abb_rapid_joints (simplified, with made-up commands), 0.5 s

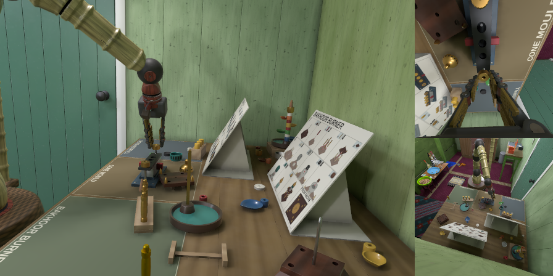R joints -31 -4 30 99 28 45 -77, 450 356 112, 0 39 -92, -100 2 0, 28. Torso joints 41. Base. Camera 658 -678 374, -2 97 -22, 100 3 6
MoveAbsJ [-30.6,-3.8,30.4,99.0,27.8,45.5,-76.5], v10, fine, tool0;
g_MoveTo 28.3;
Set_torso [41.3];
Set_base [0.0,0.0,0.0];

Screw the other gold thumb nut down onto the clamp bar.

MoveAbsJ [-30.6,-3.5,31.3,99.4,28.7,43.9,-77.7], v30, fine, tool0;
g_MoveTo 16.3;
Set_base [-0.1,-0.2,0.0];
